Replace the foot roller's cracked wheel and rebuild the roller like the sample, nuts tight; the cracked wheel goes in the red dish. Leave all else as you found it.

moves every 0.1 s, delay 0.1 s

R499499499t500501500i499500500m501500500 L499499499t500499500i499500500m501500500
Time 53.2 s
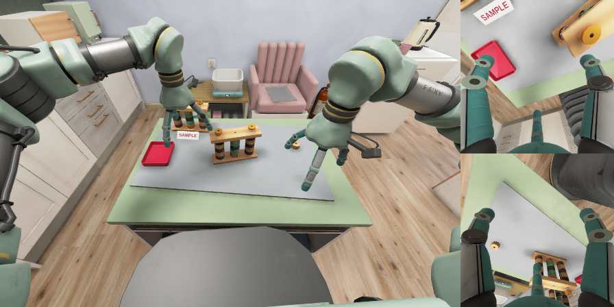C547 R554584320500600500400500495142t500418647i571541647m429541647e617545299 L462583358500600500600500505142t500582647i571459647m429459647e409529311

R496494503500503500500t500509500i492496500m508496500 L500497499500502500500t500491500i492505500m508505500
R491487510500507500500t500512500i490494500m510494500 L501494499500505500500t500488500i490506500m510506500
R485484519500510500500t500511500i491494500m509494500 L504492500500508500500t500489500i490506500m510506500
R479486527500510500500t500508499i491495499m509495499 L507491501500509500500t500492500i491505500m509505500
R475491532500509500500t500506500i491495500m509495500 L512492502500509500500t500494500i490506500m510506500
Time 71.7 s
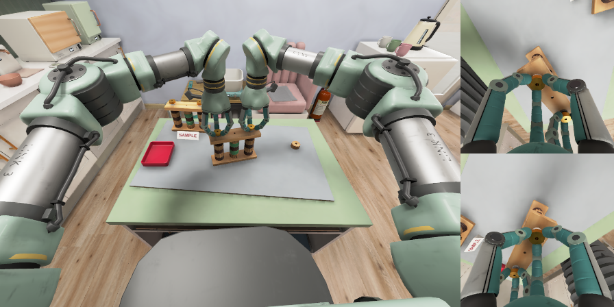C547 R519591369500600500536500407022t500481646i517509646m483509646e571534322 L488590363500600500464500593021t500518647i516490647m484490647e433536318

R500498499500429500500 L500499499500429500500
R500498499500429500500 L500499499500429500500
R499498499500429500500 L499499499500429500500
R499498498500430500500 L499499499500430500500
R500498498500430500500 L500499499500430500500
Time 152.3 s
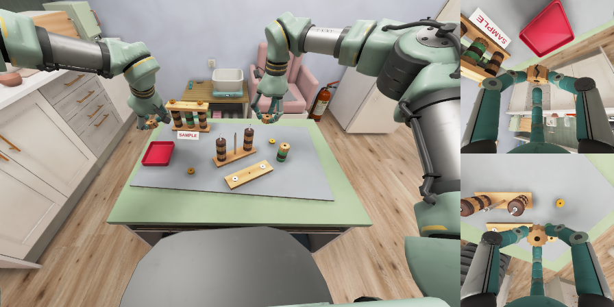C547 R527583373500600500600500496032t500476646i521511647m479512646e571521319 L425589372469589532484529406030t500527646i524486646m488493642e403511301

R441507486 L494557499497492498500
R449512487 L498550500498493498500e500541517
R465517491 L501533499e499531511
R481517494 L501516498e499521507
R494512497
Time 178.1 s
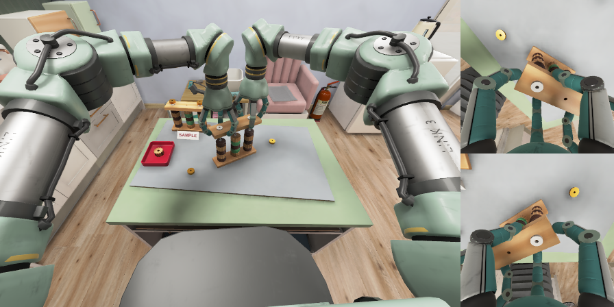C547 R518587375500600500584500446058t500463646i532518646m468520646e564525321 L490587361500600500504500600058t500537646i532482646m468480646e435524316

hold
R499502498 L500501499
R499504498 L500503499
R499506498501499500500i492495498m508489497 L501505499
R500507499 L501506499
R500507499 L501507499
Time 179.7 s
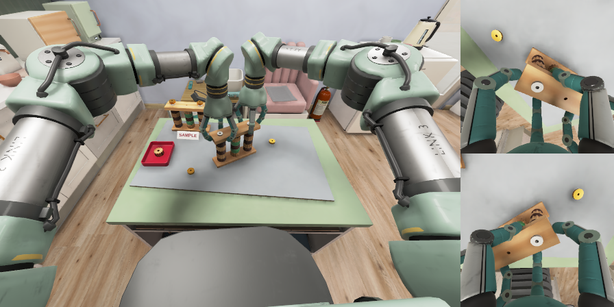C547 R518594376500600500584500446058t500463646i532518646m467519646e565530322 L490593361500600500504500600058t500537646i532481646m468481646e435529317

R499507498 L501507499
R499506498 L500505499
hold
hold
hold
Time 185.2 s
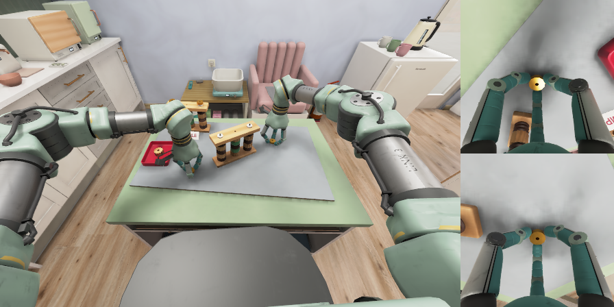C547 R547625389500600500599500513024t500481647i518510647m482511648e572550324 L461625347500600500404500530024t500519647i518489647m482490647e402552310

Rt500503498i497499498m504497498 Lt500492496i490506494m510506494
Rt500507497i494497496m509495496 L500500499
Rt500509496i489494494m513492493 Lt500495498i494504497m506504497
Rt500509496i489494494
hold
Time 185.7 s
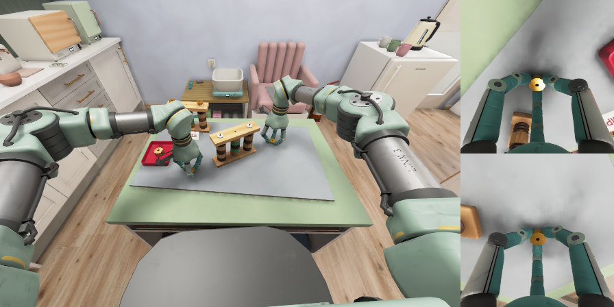C547 R547626389500600500599500513021t500483647i517509646m483510647e572551324 L461625347500600500404500530023t500518646i517490646m483490646e402553311

hold
hold
hold
L500500498
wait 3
R500479498501494500500 L500484499500494500500t500493497i492506497m509505496
R500459498501489500500 L500469499500488500500t500492497i491506496m510505496
R500439498501483500500i490496495 L500454499500482500500t500493497i493505497m508504497
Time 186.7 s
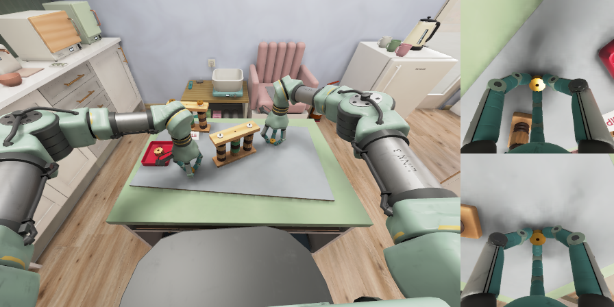C547 R547623389500600500599500516021t500483647i517509646m483510647e573547323 L461624347500600500404500527022t500519646i517490646m483490646e402551310

R500432496500480500500 L500450498500479500500t500495498i494504498m506503498
R499430496500478500500 L500450498500477500500t500494498i493505497m507504497
R498431496500477500500 L500450499500477500500t500493497i492506496m508505496
R491437494500477500500i490498496 L501452499500477500500i490506495m509506495
R484445490499476499500 L502452500500477500500t500492496
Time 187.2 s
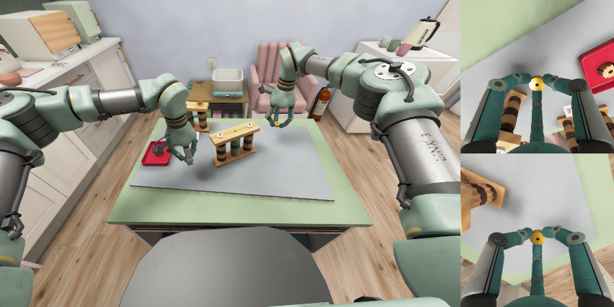C547 R547596388500600501589500545021t500483646i516508646m483510647e573531321 L461603347500600500400500496022t500518646i518491646m484490646e402540309

R472457485499476499500 L505455501500477500500
R463469481500476499500 L508459503500477500500
R452483476500478500500 L512465505500477500500
R446493474500479500500 L517470507500477500500
R447504474500479500500 L523476510500476500500
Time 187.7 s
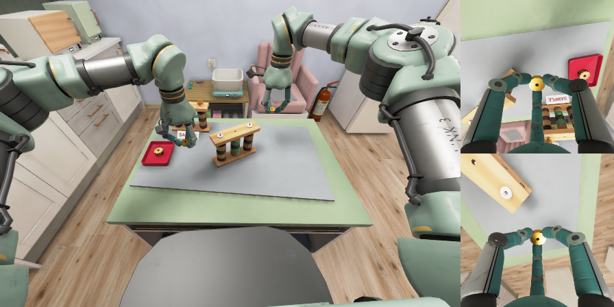C547 R533581382500600500569499572021t500483646i516508646m482510647e567521320 L464586349500600500407500462022t500518646i517490646m484490646e406531310

R454511477500479500500 L528482512500477500500
R469516484500483501500i490499496m513491493 L534489515500477500500
R484517491499489501500 L539494518501478500500
R496512496500494501500 L543499520501478500500
L544503520501478500500
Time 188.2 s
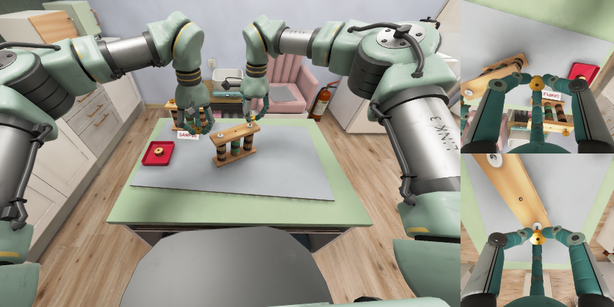C547 R518586375500600500549500587021t500483646i516509646m482510647e564523321 L478580355500600500425500434022t500518646i517490646m484490646e422529315

L537507517500477500500
R500498498500500500500 L528511512500478500500
L515514506500482499500
L507515502501488499500
L501510500
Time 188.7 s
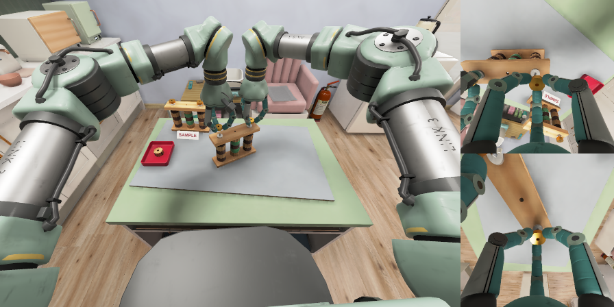C547 R518587375500600500548500588021t500483646i516509646m482510647e564523321 L490585361500600500450500413022t500518646i517491646m483490646e435533318

hold
Ri491498497m514493492 Lt500493497m509507495
hold
hold
R500500499 L499499498
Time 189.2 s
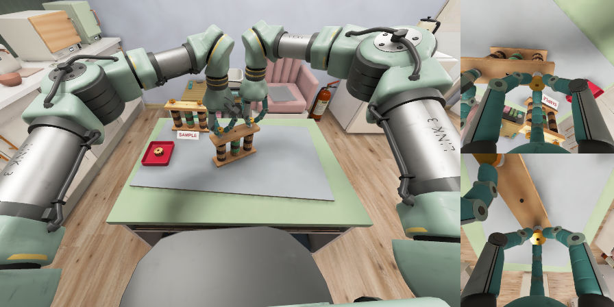C547 R518587375500600500548500588021t500484646i516510646m482511646e564523321 L491587361500600500452500412022t500518646i517491646m483490646e434534319

R498501498 L499501498
R498502498 L498503498
R498503498 L499504498
R499504498 L499504498
R500504498 L500504498
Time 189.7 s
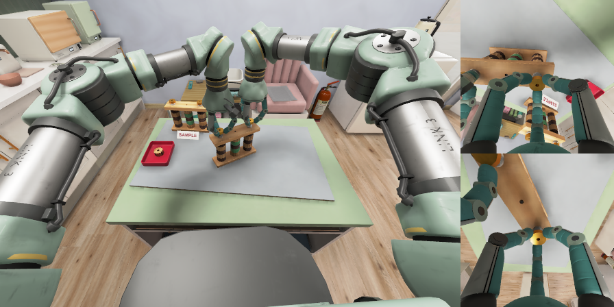C547 R517589375500600500548500588021t500484646i516510646m482511646e564524321 L491588361500600500452500413022t500518646i517491646m483490646e434535319

R500503498 Li491504496m509507495
L499501499
hold
hold
R500500499500503500500 L499499499500502500500
R500500499500507500500 L499499499500506500500
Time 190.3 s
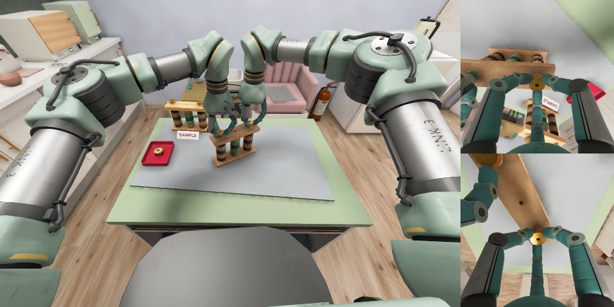C547 R517590375500600500548500588021t500484646i516510646m482510646e564525321 L491589361500600500451500413022t500518646i517491646m483490646e434536319

R501500499500514500500 L499499499500513500500
R502500500500522500500 L499499500500522500500
R502500500500538500500t499507497i491498497 L499499500500538500500
R502500500500554500500 L499499500500554501500
R502500500500565500500 L499499500500565501500
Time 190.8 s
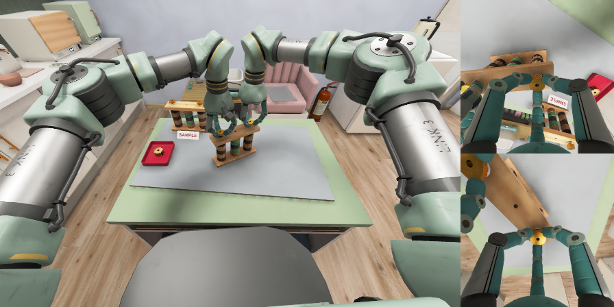C547 R518590376500600500578500562021t500483646i517509646m483510646e564525322 L491590361500600500421500438022t500518646i517491646m483491646e434535319

R502500499500570500500 L499499499500569500500
R502500499500571500500 L499499499500570500500
R502500498500571500500 L500499499500570500500
R501500498500571500500 L500499499501571500500
R501500498500571500500t499507497i490500497m513492494 L500499499500571500500
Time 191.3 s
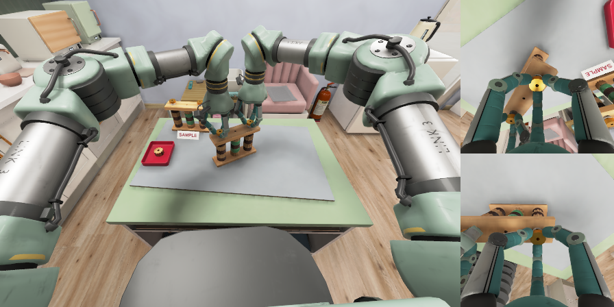C547 R518590376500600500597500476021t500483646i517508646m483510646e564526322 L490590361500600500403500524022t500518646i516491646m482491646e435531318

R501500497500571500500e498510503 L500499498500571500500
R501500497500571500500 L500499498500570500500
R501500497500571501500 L500499498500570500500
R500500497500571501500 L500499499500570500500
R499500497500571501500 L500499499500571500500
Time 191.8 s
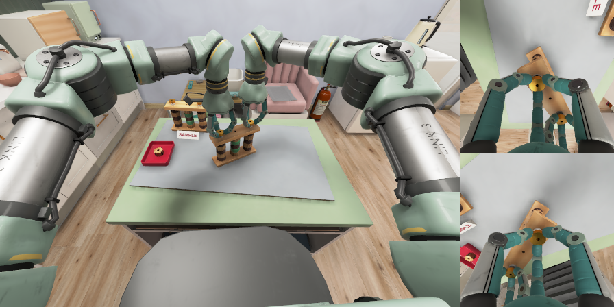C547 R518590376500600501529501404021t500483646i516509646m483510646e565529322 L490589361500600500471500596022t500518646i516491646m482491646e435527317

R499500498499571500500 L500499498500571500500
R499500497499571501500 L500499498500571500500
R499500498500571501500 L500499498500571500500
R499500497500571501500 L500499498500570500500
R498499498500570500500 L500499497500570500500
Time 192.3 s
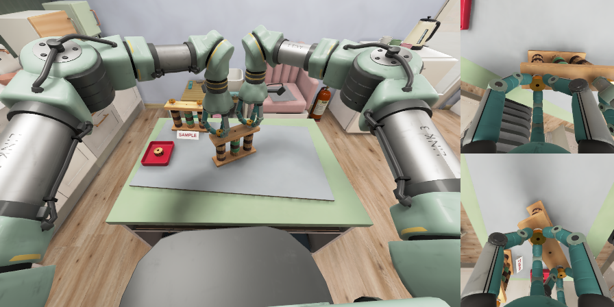C547 R518590376500600500433500426021t500483646i517509646m483510646e566531322 L490590362500600500567500574022t500519646i516491646m482491646e436525316

R498499498500570500500 L500499497500570500500i492503496m510505496
R498499498500567500500 L500499497500567500500
R498499498500548500500 L499499498500548500500
R499500498500526500500
L499499498500508500500
